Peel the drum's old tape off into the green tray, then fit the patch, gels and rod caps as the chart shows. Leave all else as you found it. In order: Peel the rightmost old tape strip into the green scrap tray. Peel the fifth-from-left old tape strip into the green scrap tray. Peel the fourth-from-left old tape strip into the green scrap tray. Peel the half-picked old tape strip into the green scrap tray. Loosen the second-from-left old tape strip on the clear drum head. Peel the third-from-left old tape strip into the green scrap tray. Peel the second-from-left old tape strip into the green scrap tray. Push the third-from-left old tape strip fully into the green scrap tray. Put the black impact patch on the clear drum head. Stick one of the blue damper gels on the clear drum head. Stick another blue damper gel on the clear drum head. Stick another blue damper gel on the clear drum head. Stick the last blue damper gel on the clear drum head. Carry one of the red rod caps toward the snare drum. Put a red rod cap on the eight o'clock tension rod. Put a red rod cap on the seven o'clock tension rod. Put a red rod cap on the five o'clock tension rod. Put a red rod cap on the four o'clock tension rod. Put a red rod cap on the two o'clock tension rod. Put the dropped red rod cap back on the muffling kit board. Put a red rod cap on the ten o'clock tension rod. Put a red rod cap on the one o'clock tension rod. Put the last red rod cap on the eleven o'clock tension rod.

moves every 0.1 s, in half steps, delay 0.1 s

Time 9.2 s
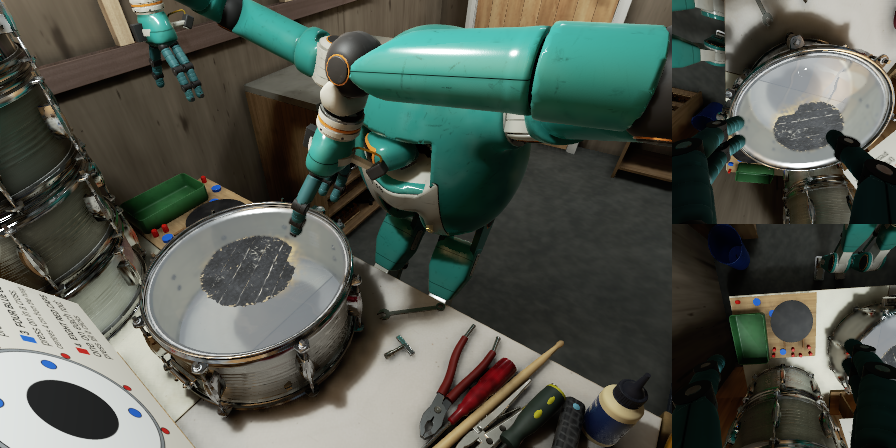C540 R408572460500600500575500434126t500425646i512574647m488574647e431547522 L488597372468594510461496408089t500555646i512449647m488449647e567535324

L515538502503448512500t500496500i500505500m500505500
L513528501500462508500t500496500i500505500m500505500
L508520500499474504500t500496500i500505500m500505500
L502510501501486502500t500496500i500505500m500505500
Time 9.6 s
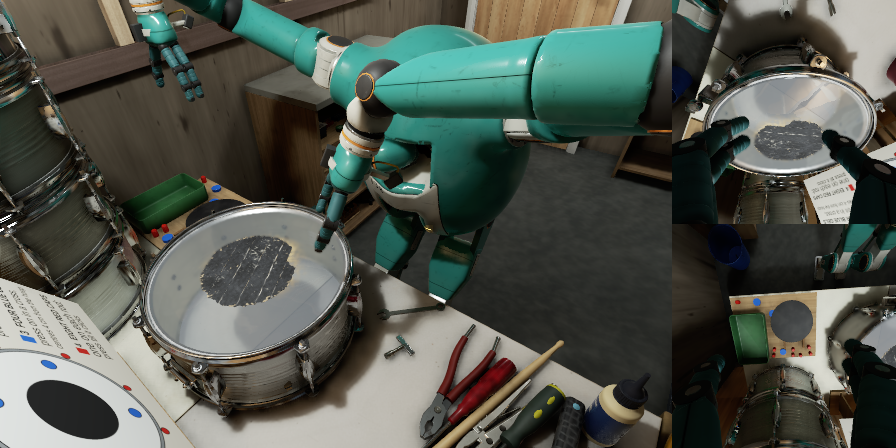C540 R408572460499600500575500434126t500425646i512574647m488574647e431548522 L491605372460591497496495400077t500550646i512455647m488455647e568533325

Lt500496500i500505500m500505500
Lt500496500i500505500m500505500
Lt500496500i500505500m500505500
Lt500496500i500505500m500505500
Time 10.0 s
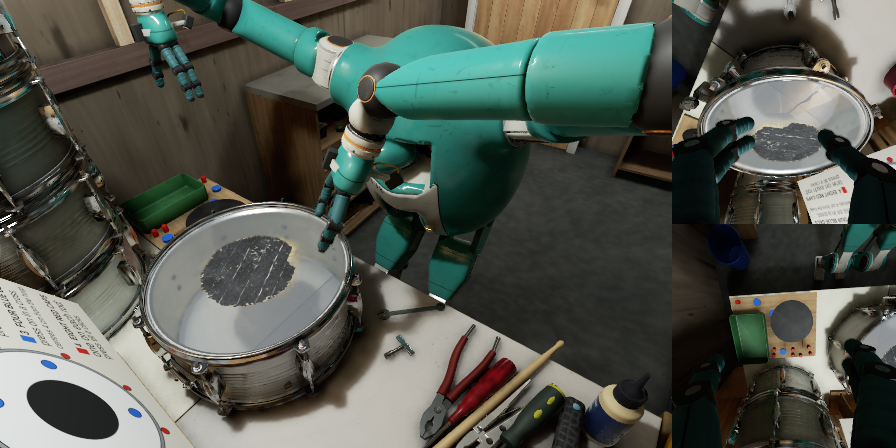C540 R408572460499600500575500434126t500425646i512574647m488574647e431548522 L491605372460591497498496400068t500546646i512460647m488460647e568534325

Lt500496500i500505500m500505500
Lt500495500i500505500m500505500
Lt500495500i500505500m500505500
Lt500495500i500505500m500505500
